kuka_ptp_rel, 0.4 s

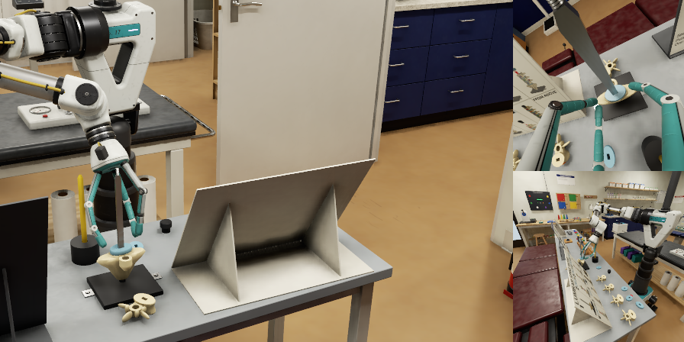R joints 115 65 -121 120 -121 56 38, 574 -259 116, 58 2 -81, -71 -47 -52, 48, tips 0 -8 200, 64 37 200, -7 5 199. Torso joints 316. Base. Camera 1762 -908 849, -71 58 -40, 62 78 4

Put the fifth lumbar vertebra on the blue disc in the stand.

PTP_REL {A1 1.78, A2 -11.96, A3 5.54, A4 3.96, A5 3.22, A6 9.73, A7 14.28}
GRIP(47.5)
